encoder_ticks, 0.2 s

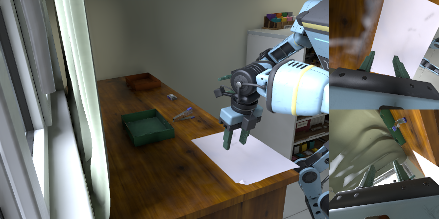R joints 56 54 -60 134 140 42 20, 501 -140 131, 90 43 1, -17 38 -91, 50. L joints 111 50 -82 99 87 -79 -17, 551 235 80, 9 -20 -98, -91 -42 0, 50. Torso joints 342. Base. Camera 753 941 492, 0 -92 -38, -100 3 -6
2684,2666,1367,3569,3638,2531,2279,50,3308,2616,1114,3180,3034,1150,1859,50,342,0,0,2048

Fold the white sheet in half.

2685,2666,1367,3568,3639,2531,2279,50,3308,2615,1114,3179,3034,1150,1859,50,342,-11,31,2034
